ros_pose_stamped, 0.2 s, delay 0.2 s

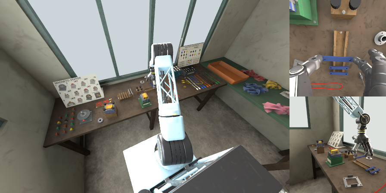R 806 -295 94, 1 0 -100, 100 -5 1, 91, tips 0 -59 176, 30 99 174, 0 55 178, -30 100 174. Camera 11 171 926, 59 -27 -76, -42 -91 0
pose: {position: {x: 0.8065, y: -0.2948, z: 0.0945}, orientation: {x: 0.726, y: 0.688, z: 0.002, w: 0.003}}
gripper: {position: 0.0906}
thumb: {thumb_x: 0.0000, thumb_y: -0.0590, thumb_z: 0.1760}
index: {index_x: 0.0303, index_y: 0.0994, index_z: 0.1743}
middle: {middle_x: 0.0000, middle_y: 0.0549, middle_z: 0.1781}
ring: {ring_x: -0.0303, ring_y: 0.0995, ring_z: 0.1744}

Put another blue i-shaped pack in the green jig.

pose: {position: {x: 0.7769, y: -0.2156, z: 0.1343}, orientation: {x: 0.726, y: 0.688, z: 0.001, w: 0.001}}
gripper: {position: 0.0759}
thumb: {thumb_x: 0.0000, thumb_y: -0.0482, thumb_z: 0.1757}
index: {index_x: 0.0303, index_y: 0.0944, index_z: 0.1767}
middle: {middle_x: 0.0000, middle_y: 0.0393, middle_z: 0.1771}
ring: {ring_x: -0.0303, ring_y: 0.0945, ring_z: 0.1767}
